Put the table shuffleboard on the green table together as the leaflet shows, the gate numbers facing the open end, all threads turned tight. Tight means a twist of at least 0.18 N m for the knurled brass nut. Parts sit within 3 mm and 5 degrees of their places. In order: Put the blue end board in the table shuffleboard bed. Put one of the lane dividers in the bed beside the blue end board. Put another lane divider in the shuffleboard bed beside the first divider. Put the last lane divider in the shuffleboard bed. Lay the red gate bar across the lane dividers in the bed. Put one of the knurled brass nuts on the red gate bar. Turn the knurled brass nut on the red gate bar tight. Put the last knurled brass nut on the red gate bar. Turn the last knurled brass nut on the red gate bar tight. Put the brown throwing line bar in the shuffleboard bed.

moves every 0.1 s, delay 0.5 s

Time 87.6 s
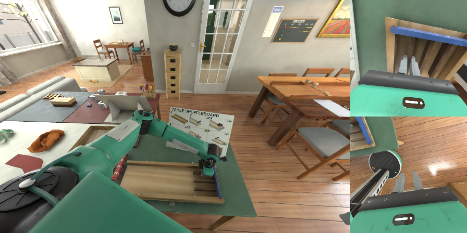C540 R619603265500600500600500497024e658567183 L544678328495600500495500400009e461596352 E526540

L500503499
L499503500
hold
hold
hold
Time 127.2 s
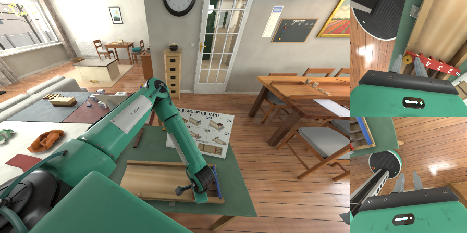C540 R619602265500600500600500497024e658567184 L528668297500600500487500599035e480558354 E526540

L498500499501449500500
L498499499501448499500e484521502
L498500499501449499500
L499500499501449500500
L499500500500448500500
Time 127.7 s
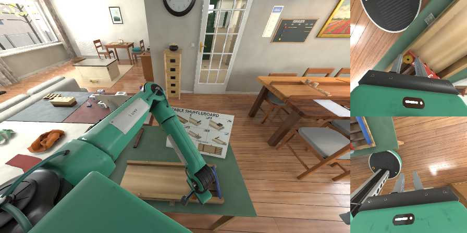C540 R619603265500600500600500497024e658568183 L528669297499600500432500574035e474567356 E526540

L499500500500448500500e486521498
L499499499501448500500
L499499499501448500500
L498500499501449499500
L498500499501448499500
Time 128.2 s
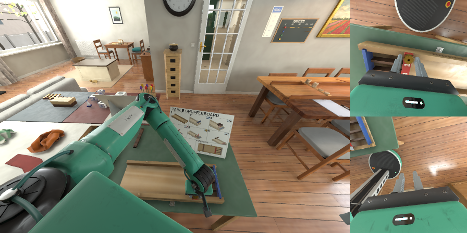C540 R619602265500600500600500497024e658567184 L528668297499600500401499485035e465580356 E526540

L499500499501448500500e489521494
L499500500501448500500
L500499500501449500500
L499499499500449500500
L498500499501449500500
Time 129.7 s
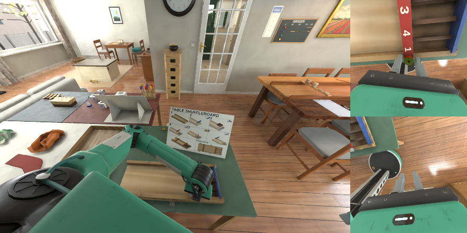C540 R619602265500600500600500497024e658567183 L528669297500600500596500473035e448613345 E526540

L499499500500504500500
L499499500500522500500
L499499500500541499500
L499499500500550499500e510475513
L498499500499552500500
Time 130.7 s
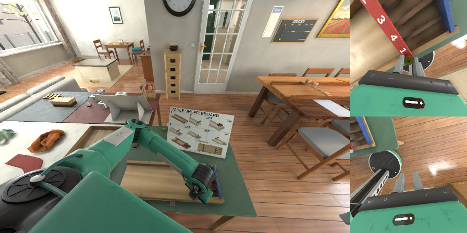C540 R619603265500600500600500497024e658568184 L528669297500600500556500417025e452604350 E526540

L498499502499552500500
L498499502499553500500e513475506
L498499502500552500500
L498499503500553500500
L499499503500552500500e515474503
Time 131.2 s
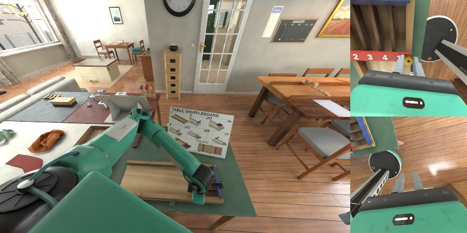C540 R619603265500600500600500497024e658568184 L528669296500600500463500407025e458592354 E526540

L499498503500551500500
L499498503501552500500
L499498503501552500500
L500498503501552500500e516474500
L500498503501552500500
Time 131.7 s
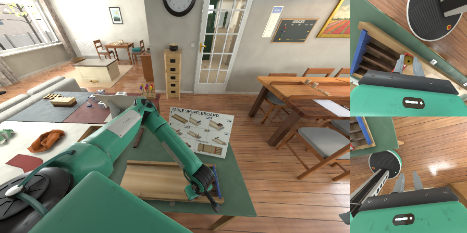C540 R619603265500600500600500497024e658568184 L528669296500600499402500480025e466579357 E526540

L500498503500552500500e518473497
L500498503500552499500
L501498503501548499500
L500498503501531499500
hold
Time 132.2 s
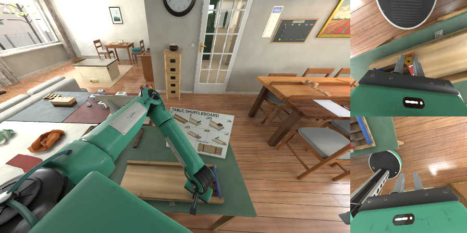C540 R619603265500600500600500497024e658568184 L528669296499600500429500570025e474567356 E526540

hold
hold
L501498503501500500511
hold
hold
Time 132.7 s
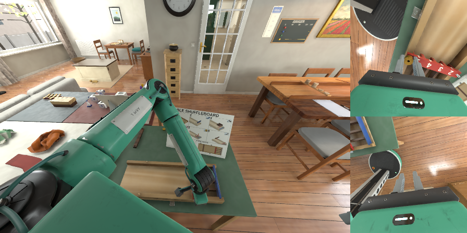C540 R619603265500600500600500497024e658568184 L527669296500600500487500599024e480559355 E526540

hold
L498499498500488499500
L498499498500467499500
L498500499501453500500e487519504
L499500500501449500500
L499500499500449500500
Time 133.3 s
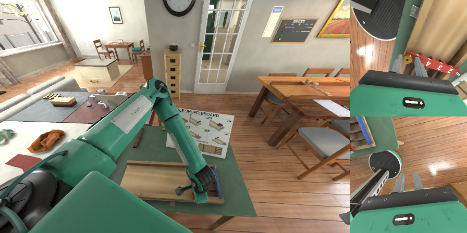C540 R619603265500600500600500497024e658568183 L528669297499600500488500599035e480558354 E526540

L499500499500448500500
L499499499501447500500
L498499500501447499500e485521500
L498500499501449499500
L499500499500449500500
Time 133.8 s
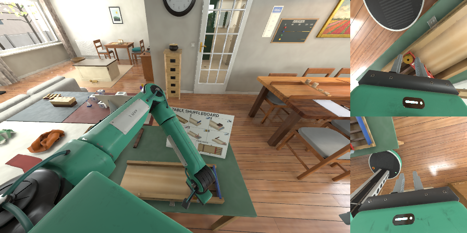C540 R619603265500600500600500497024e658568183 L528669297500600500426499567035e473568356 E526540

L499500499500448500500
L499500500501448500500
L499499499501448500500e488521496
L499499499501448500500
L499500499501449499500
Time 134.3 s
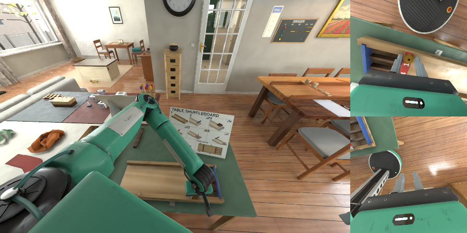C540 R619603265500600500600500497024e658567183 L528669296499600500403499475035e465581356 E526540

L498500499501449499500
L498500499501448500500e489521493
L499500499501448500500
L500500500501448500500
L499499500501448500500
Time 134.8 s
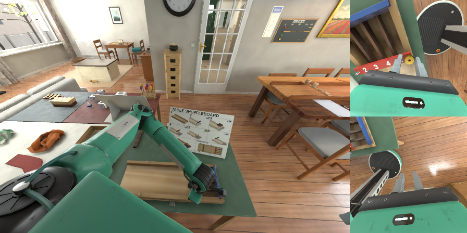C540 R619603265500600500600500497024e658567183 L528669297499600499467499406035e457593354 E526540

L498499499501449500500
L499500499501448500500e491522489
L499500499500459500500
L499500500500480500500
hold
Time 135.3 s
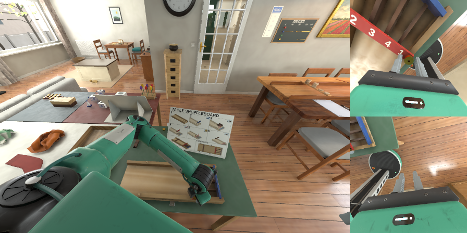C540 R619603265500600500600500497024e658567183 L528669297500600500560500420035e451606349 E526540

hold
L499499499500500500465
hold
hold
hold
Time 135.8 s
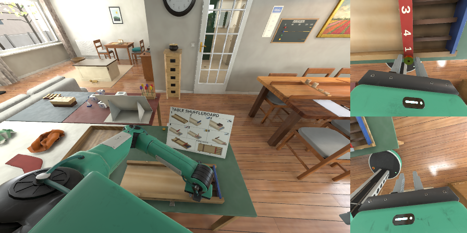C540 R619602265500600500600500497024e658567184 L528669297500600499597500474035e448613345 E526540

hold
hold
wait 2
L499499500500512499500
L499499500500533499500
L499499500500547500500e510477513
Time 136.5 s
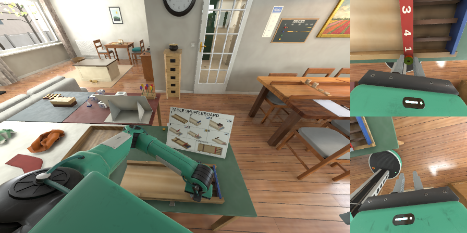C540 R619602265500600500600500497024e658567184 L528669297500600499597500474025e448613345 E526540

L499499500500551500500
L498499500499552500500
L498499500499552500500
L498499501499553500500e511474510
L498499501499552499500
L498499501499552500500
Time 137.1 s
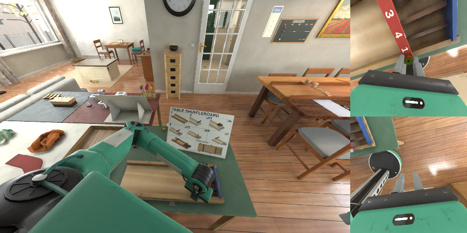C540 R619603265500600500600500497024e658568184 L528669297500600500571500430025e452605349 E526540

L498499501500551500500e513475508
L498499502500552500500
L498499502500552500500
L498498502500553500500
L499498502500552500500
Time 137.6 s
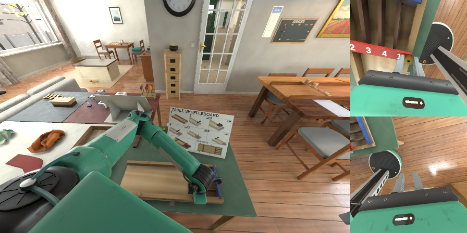C540 R619603265500600500600500497024e658568184 L528669297500600500481500402025e458593354 E526540

L499498503500552501500e516473503
L499498503500552501500
L499498503500552500500
L499498503500552500500e516475499
L500498503501552500500
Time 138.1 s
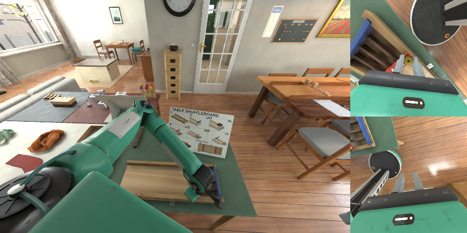C540 R619602265500600500600500497024e658568184 L528669296500600500408500462025e465581356 E526540

L500498503501551499500
L500498503501551499500e518474496
L500498503500553499500
L500498503501541500500
L500498503501519500500
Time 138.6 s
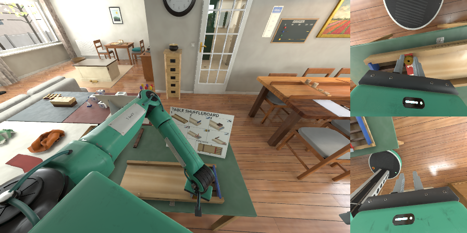C540 R619603265500600500600500497024e658568184 L528669296499600499417500556025e473568356 E526540

hold
hold
L501498503501500499510
hold
hold
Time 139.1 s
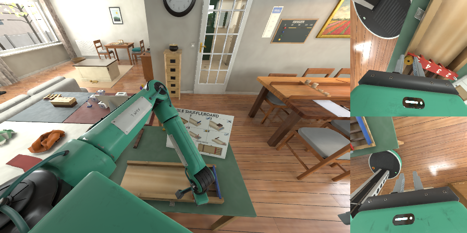C540 R619603265500600500600500497024e658568184 L527670296499600500486500599025e481559355 E526540

L498499499
L498499498500496500500
L499499499500478500500
L499500499500459500500
L498500500500450500500
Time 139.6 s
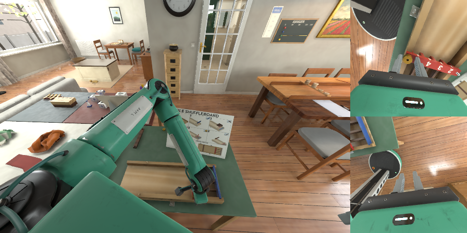C540 R619603265500600500600500497024e658568183 L528670297500600500488500599035e481559354 E526540

L498500500501448500500e486521503
L498500499501448500500
L499499498501449500500
L499499499500448500500
L499500500501448499500
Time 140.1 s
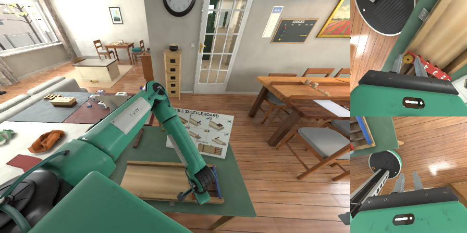C540 R619603265500600500600500497024e658568183 L528669297500600500448500585035e475566356 E526540

L498500500501449499500
L499499499500449500500e487520498
L499500499500448500500
L499500499501449500500
L498500499501448500500
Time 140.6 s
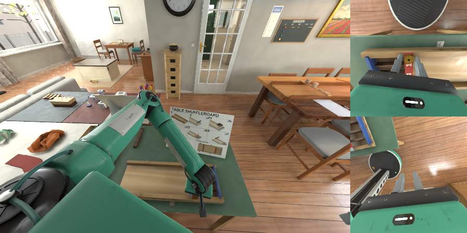C540 R619602265500600500600500497024e658567184 L528668297499600500401499514035e469574357 E526540

L499499499501448500500
L499500499501449500500e489521494
L499500500501449500500
L499499500501448500500
L499499499501448500500
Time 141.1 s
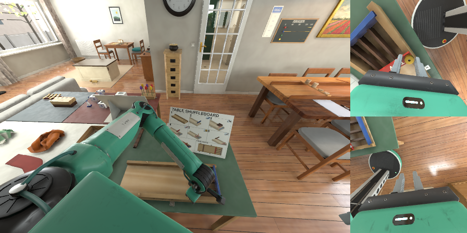C540 R619603265500600500600500497024e658567183 L528669297499600499441499419035e459590355 E526540

L498500499501448500500e490522491
L499500499501448500500
L499500499501448500500
L499500499501451500500
L499500500501470500500
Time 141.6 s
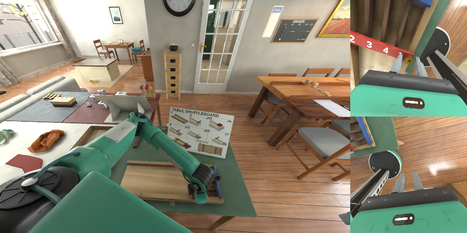C540 R619603265500600500600500497024e658567183 L528669297499600499534500406035e453602350 E526540

L499499500501490500500
hold
L499499499500500499465
hold
hold
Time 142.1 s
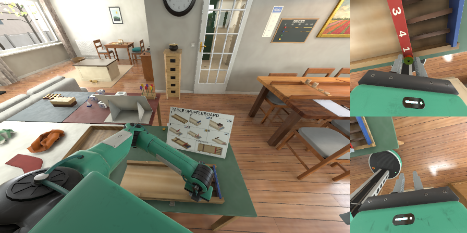C540 R619602265500600500600500497024e658567183 L528669297500600499596500471035e448613345 E526540

hold
L499500500500504500500
L499500500500522500500
L499500500500541500500e509479512
L499500500499550500500
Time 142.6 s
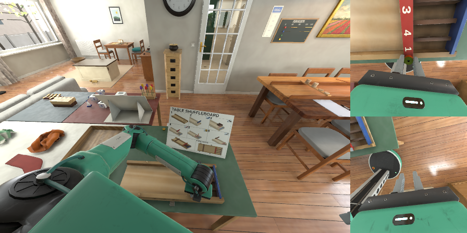C540 R619602265500600500600500497024e658567183 L528668297501600500597499474025e448613345 E526540

L498500500499551500500
L498499500499552500500
L498499500500553500500e512474511
L498499501500553500500
L498499501499552500500
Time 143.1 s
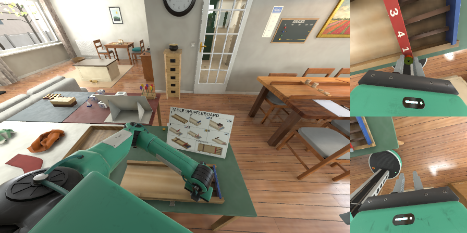C540 R619602265500600500600500497024e658568184 L528669297500600500578500437025e451606349 E526540

L498499501499552500500
L498499502499552500500e513474507
L498499502500552500500
L498499502500552500500
L498499502500552500500
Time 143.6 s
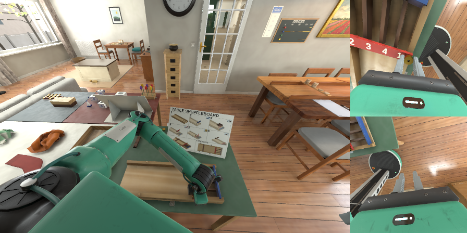C540 R619603265500600500600500497024e658568184 L528669296500600500491500400025e457594354 E526540

L499499503500552500500e515474503
L499499503500552500500
L499499503501552500500
L499499503501552500500
L500498503501552500500e518473499
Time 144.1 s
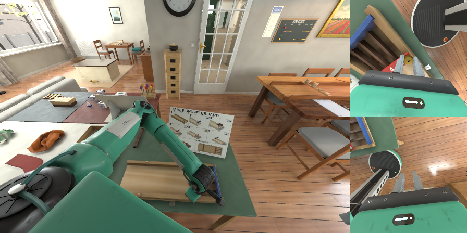C540 R619602265500600500600500497024e658568184 L528669296500600499412500452025e464582356 E526540

L500498503501552500500
L500498503500552499500
L500498503500552499500
L500498503501548499500e518477494
L501498503501530499500
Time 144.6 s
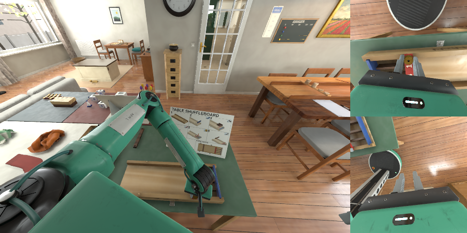C540 R619603265500600500600500497024e658568184 L528669296499600499412500547025e473569357 E526540

L501498503501510500500
hold
hold
L501498503501500499510
hold
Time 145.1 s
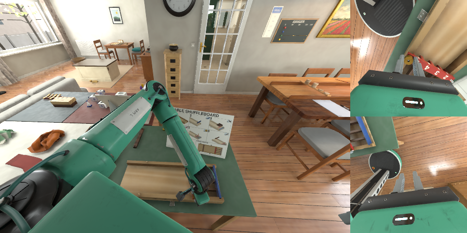C540 R619603265500600500600500497024e658568184 L527669296500600499479500598025e480560355 E526540

hold
hold
L498499498500496500500
L498499498500477500500
L498500499501456500500
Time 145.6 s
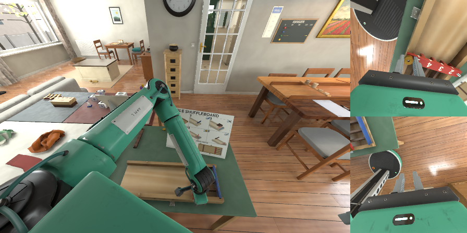C540 R619603265500600500600500497024e658568184 L528669297500600500488500599034e481559354 E526540

L499500500501447500500
L499500500500446499500
L498500499500446499500e484522502
L498500499501446500500
L499499499501446500500
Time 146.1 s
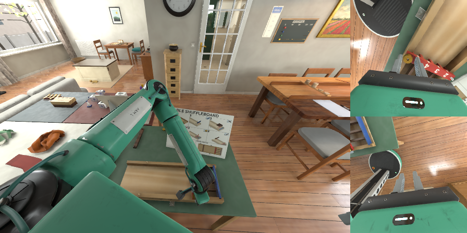C540 R619603265500600500600500497024e658568183 L528669297499600500456499590035e477563355 E526540

L499499499500446500500
L499500499500446500500
L499500499501446500500
L499500499501447500500e487522497
L499500499501446499500
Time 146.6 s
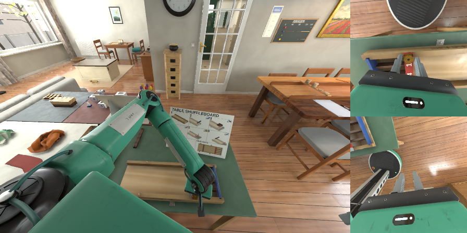C540 R619603265500600500600500497024e658567183 L528669297499600500400499507035e468575357 E526540

L498500499501445500500
L498499499501446500500
L499499500501446500500e488521494
L499500500501445500500
L499500499501446500500
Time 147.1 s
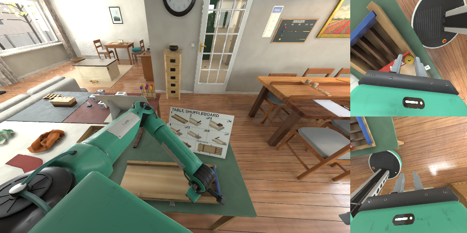C540 R619603265500600500600500497024e658567183 L528669297499600499434499425035e462586355 E526540

L499500499501446500500
L499500499501446500500
L499500499501446500500e491522489
L499499499501445500500
L499499499501450500500
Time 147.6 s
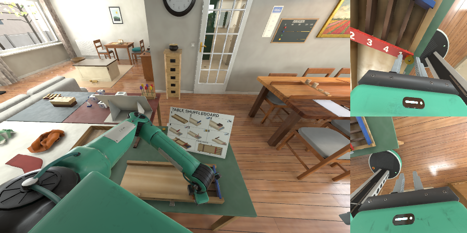C540 R619603265500600500600500497024e658567183 L528669297500600499540500408035e453601351 E526540

L499500500501468500500
hold
hold
L499499499500500500465
hold
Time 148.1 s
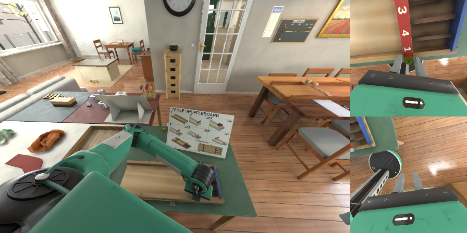C540 R619603265500600500600500497024e658567183 L528668297500600499597500476035e448612345 E526540

hold
hold
L499499500500504499500
L499499500500522499500
L499499500500542500500e508479513
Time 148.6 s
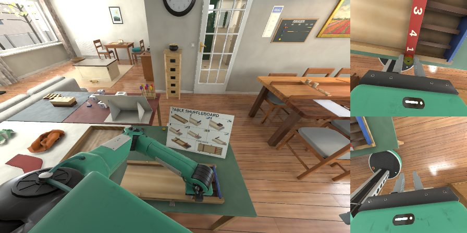C540 R619603265500600500600500497024e658567183 L528669297500600500600500495025e447616343 E526540

L499499500499550500500
L499499500499551500500
L498499500500552499500e511475512
L498499500500553499500
L498499500499552500500
